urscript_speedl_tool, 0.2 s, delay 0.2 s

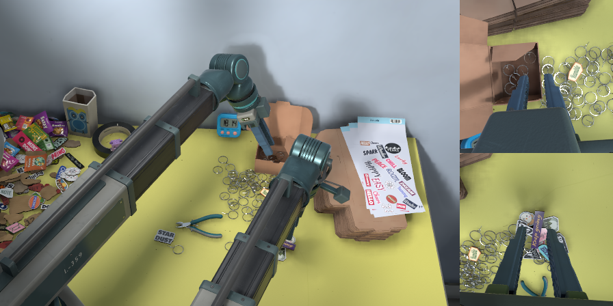R 146 1173 869, -6 100 3, -37 0 -93, 27. L 105 1153 1091, 40 92 -7, -16 -1 -99, 20. Camera 1996, 1 73 68, 100 -1 0

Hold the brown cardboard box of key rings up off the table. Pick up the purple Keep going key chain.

speedl(in_tool([0.012, 0.011, -0.001, -0.02, -0.04, 0.05]), a=5) # right
rq_move(169) # right
speedl(in_tool([0.004, 0.014, -0.003, -0.01, 0.04, 0.04]), a=5) # left
rq_move(191) # left
